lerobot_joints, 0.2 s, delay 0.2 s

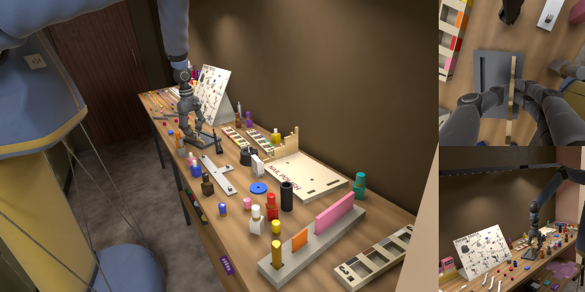R joints 104 1 -123 109 -56 3 -18, 592 138 879, 1 -1 -100, -84 -54 0, 3, tips 0 -14 176, 15 12 178, -15 12 178. Torso joints 760. Base. Camera 639 -932 1323, 5 89 -45, 98 -12 -13
{"j1.pos": 103.8, "j2.pos": 0.8, "j3.pos": -122.6, "j4.pos": 109.0, "j5.pos": -55.8, "j6.pos": 2.7, "j7.pos": -17.9, "grip.pos": 2, "thumb_x.pos": 0.0, "thumb_y.pos": -13.5, "thumb_z.pos": 176.3, "index_x.pos": 15.2, "index_y.pos": 11.7, "index_z.pos": 178.1, "middle_x.pos": -15.2, "middle_y.pos": 11.6, "middle_z.pos": 178.1, "t1.pos": 759.6, "forward.pos": 0.0, "left.pos": 0.0, "turn_left.pos": 0.0}

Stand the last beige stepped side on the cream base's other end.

{"j1.pos": 104.8, "j2.pos": 1.1, "j3.pos": -121.9, "j4.pos": 109.6, "j5.pos": -56.3, "j6.pos": 3.4, "j7.pos": -17.6, "grip.pos": 0, "thumb_x.pos": 0.0, "thumb_y.pos": 12.9, "thumb_z.pos": 162.0, "index_x.pos": 15.2, "index_y.pos": -10.0, "index_z.pos": 168.3, "middle_x.pos": -15.2, "middle_y.pos": -8.1, "middle_z.pos": 168.5, "t1.pos": 759.7, "forward.pos": 0.1, "left.pos": -0.1, "turn_left.pos": 0.0}
